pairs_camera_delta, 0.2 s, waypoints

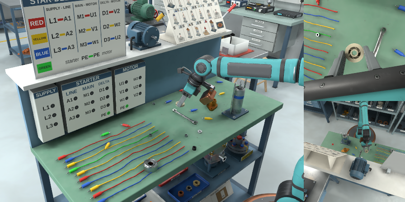R 140 5 1406, -42 72 56, 34 -44 83, 42. Base. Camera 811, 2 -87 -48

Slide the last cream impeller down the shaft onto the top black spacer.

position x=+59 y=-34 z=+7 rotation rx=+0.4 ry=+4.2 rz=+1.7 grip=-6
